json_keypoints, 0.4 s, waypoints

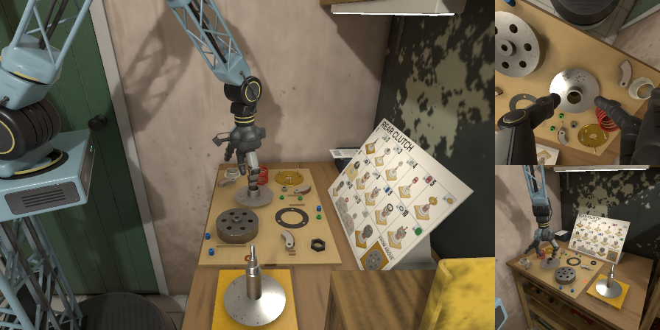R 625 -43 100, 1 0 -100, 2 100 0, 61, tips 0 -43 176, 30 125 157, 0 41 178, -30 125 157. Camera 329 -831 570, 31 83 -46, 93 -37 -4
{"arm": {"points": [623.5, -42.9, 220.2, 623.7, -83.4, 100.2, 625.7, -2.4, 100.2], "thumb": [0.0, -43.0, 176.0], "index": [30.3, 124.7, 157.0], "middle": [0.0, 41.4, 178.1], "ring": [-30.3, 124.7, 157.0]}}

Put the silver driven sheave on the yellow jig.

{"arm": {"points": [637.4, -48.9, 210.2, 644.6, -89.2, 90.2, 632.1, -8.3, 90.2], "thumb": [0.0, -43.3, 176.0], "index": [30.3, 125.0, 156.7], "middle": [0.0, 41.7, 178.2], "ring": [-30.3, 125.0, 156.7]}}
